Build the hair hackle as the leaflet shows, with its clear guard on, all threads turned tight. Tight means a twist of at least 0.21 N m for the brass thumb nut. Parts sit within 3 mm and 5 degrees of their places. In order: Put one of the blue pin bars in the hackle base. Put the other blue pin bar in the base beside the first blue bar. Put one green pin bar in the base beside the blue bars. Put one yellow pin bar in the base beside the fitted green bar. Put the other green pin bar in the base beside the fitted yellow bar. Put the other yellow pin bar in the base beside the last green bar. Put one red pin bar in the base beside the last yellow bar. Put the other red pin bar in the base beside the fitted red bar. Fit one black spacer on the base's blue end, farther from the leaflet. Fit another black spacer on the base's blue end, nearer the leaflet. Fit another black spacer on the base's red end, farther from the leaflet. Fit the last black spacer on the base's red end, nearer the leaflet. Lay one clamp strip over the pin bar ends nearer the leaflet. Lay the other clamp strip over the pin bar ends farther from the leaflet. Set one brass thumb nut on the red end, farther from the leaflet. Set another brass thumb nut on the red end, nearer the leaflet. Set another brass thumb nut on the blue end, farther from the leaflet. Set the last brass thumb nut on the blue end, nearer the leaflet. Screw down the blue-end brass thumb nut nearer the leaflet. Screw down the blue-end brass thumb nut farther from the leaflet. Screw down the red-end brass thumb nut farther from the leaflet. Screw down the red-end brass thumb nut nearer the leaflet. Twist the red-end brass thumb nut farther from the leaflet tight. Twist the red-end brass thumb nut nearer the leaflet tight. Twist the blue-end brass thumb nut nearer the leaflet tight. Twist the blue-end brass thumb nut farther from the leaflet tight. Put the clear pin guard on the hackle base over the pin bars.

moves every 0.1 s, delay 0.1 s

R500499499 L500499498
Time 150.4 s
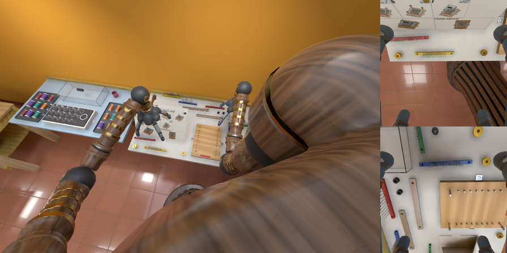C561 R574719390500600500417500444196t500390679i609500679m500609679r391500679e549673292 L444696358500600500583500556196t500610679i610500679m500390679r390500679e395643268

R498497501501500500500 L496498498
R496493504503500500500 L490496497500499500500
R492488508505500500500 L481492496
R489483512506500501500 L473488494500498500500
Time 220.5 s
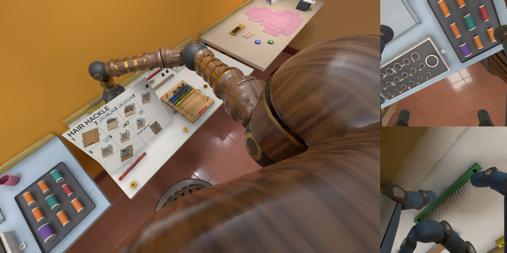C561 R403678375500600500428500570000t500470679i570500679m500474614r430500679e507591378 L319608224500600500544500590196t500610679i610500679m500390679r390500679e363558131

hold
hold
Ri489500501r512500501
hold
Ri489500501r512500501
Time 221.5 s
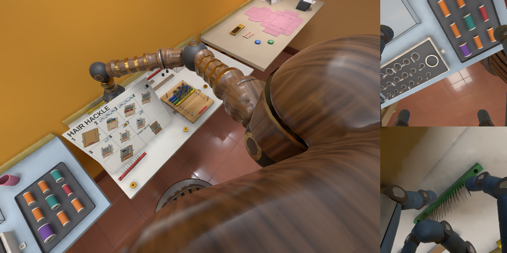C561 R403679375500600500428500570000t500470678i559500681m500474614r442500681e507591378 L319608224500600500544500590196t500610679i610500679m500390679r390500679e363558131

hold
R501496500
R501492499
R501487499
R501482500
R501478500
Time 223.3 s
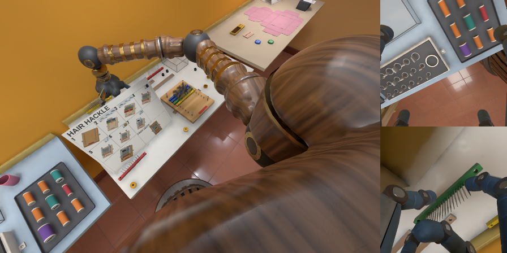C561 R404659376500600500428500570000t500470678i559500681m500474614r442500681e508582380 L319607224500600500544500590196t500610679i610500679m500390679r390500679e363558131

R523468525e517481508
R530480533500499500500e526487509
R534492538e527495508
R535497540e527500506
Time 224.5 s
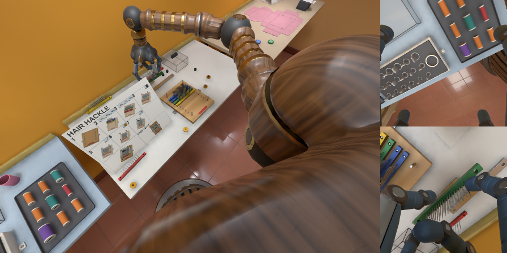C561 R445647418499600499426500568000t500470678i559500681m500474614r442500681e545574387 L319608224500600500544500590196t500610679i610500679m500390679r390500679e363558131

R552499499e544501495
R551499490500499500500e545502493
R549499482e548501490
R547499477
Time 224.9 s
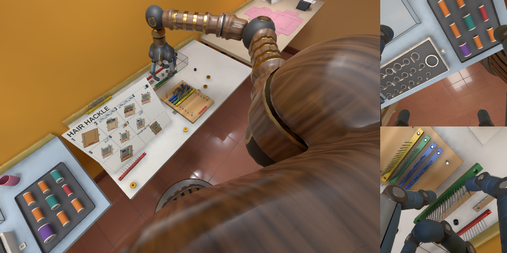C561 R467647419499600500425500567000t500470678i559500681m500474614r442500681e566575385 L319608224500600500544500590196t500610679i610500679m500390679r390500679e363558131

R546500474
R545503473499499499500e541505484
R543508474e538504483
R534522480e530511484
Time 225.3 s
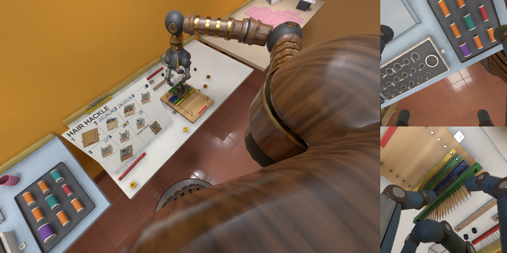C561 R487647408500600500425499566000t500470678i559500681m500474614r442500681e588576378 L319607224500600500544500590196t500610679i610500679m500390679r390500679e362558131

R523535486e519520487
R511538493e506521493
R504534498e499518497
R501524499e497512499
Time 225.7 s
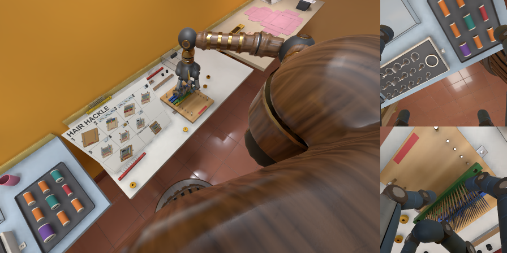C561 R497660402500600499425500566000t500470678i559500681m500474614r442500681e597583372 L318607224500600500544500590196t500610679i610500679m500390679r390500679e362558132

R500515499
R501506499
hold
hold
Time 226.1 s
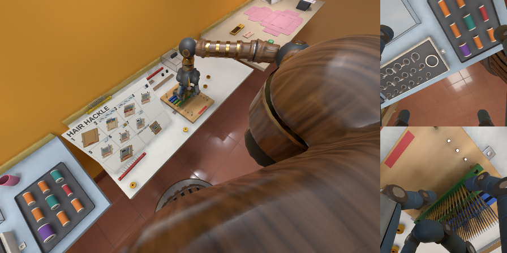C561 R498668401500600499425501566000t500470678i559500681m500474614r442500681e597587371 L319607224500600500544500590196t500610679i610500679m500390679r390500679e362558131

hold
R500502500
R500505500
R500506499
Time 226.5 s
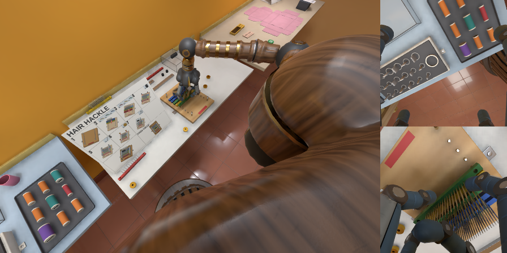C561 R498668401500600499425501566000t500470678i559500681m500474614r442500681e597587372 L318607224500600500544500590196t500610679i610500679m500390679r390500679e362558131

R501506499
R501507500
R501506500500499501500
hold
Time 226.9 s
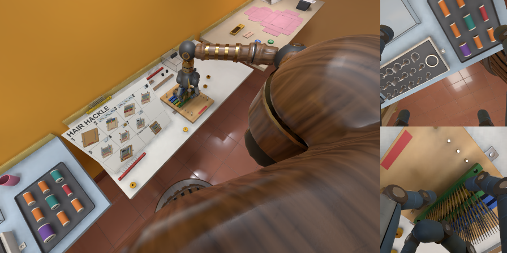C561 R497672401500600499425501566000t500470678i559500681m500474614r442500681e597589371 L319607224500600500544500590196t500610679i610500679m500390679r390500679e362558131

R501500499500500500500
hold
hold
Ri510500500r488500500
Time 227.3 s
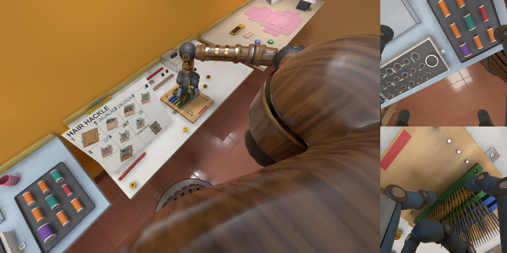C561 R497673401500600499424501565000t500470678i559500681m500474614r442500681e597590371 L319607224500600500544500590196t500610679i610500679m500390679r390500679e362558131

Ri514500500r486500500
Ri515500501r484500501
R501500500i508500499r490500499
Ri500500499r499500499
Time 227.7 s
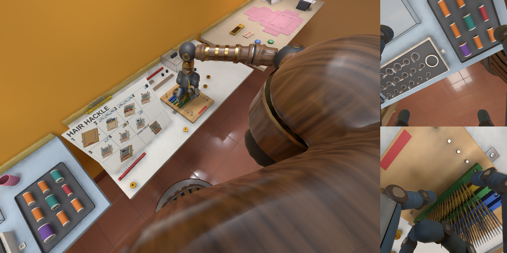C561 R497673401500600499424501565000t500470678i572500681m500474614r428500681e597590371 L319607224500600500544500590196t500610679i610500679m500390679r390500679e362558131

Ri497500498r503500498
hold
Rr502500499
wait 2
R506497496499498500500
R511494492498496499500
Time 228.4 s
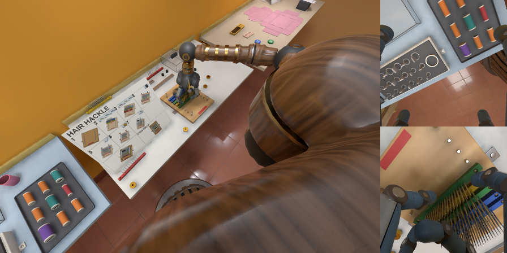C561 R497673401500600499424501565000t500470679i570500679m500474614r430500679e597590371 L319607224500600500544500590196t500610679i610500679m500390679r390500679e362558131

R517490490497492498500
R519487493496489496500e506483501
R511485510496488494500
R500484529495487493500
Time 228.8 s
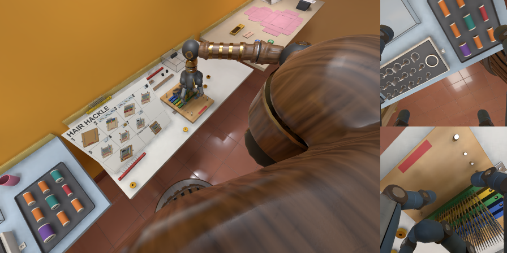C561 R504669398503600495417506556000t500470679i570500679m500474614r430500679e600585370 L318607224500600500544500590196t500610679i610500679m500390679r390500679e362558131

R493484539495487492500
R490484539496488493500
R482488531498491496500e461487518
R472493521499496500500e464494514
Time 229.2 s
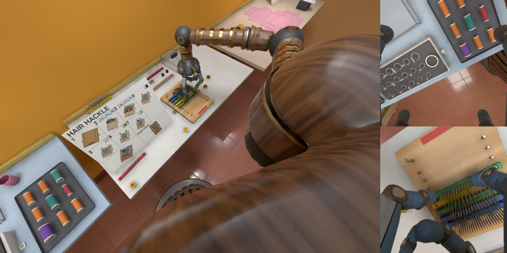C561 R502662413516598490409518538000t500470679i570500679m500474614r430500679e586578378 L318608224500600500544500590196t500610679i610500679m500390679r390500679e362558131

R465497512501501504500e469503510
R461501505502505507500e476508506
R459503501502506508500
R459503501501505508500
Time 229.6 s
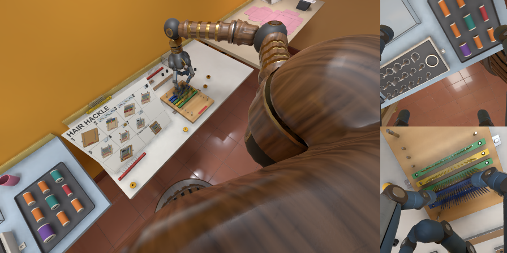C561 R487660419511599489408515537000t500470679i570500679m500474614r430500679e573577383 L319607224500600500544500590196t500610679i610500679m500390679r390500679e362558131

R459504501501505508500
R459503502502506508500e477509503
R459503502502506508500e478508502
R459503501502505508500e479509501
